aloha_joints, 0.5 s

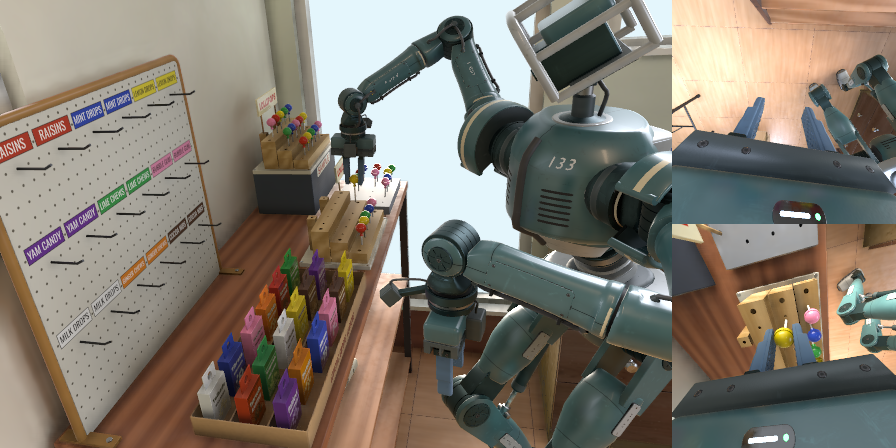R joints 20 132 -40 114 -58 61 -60, 279 -515 147, 4 -2 -100, -82 57 -5, 24. L joints 89 51 -80 108 -88 99 11, 436 217 124, 0 0 -100, -72 -69 0, 53. Torso joints 313. Base. Camera 775 756 686, -29 -85 -44, -93 36 -9
[1.551, 0.886, -1.402, 1.893, -1.531, 1.723, 0.200, 0.48, 0.341, 2.297, -0.702, 1.997, -1.015, 1.069, -1.043, 0.22, 0.313, 0.000, 0.000, 0.000]

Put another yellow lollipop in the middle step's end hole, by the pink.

[1.551, 0.887, -1.402, 1.893, -1.531, 1.723, 0.200, 0.48, 0.335, 2.285, -0.713, 1.996, -1.026, 1.054, -1.042, 0.20, 0.313, 0.000, 0.000, 0.000]
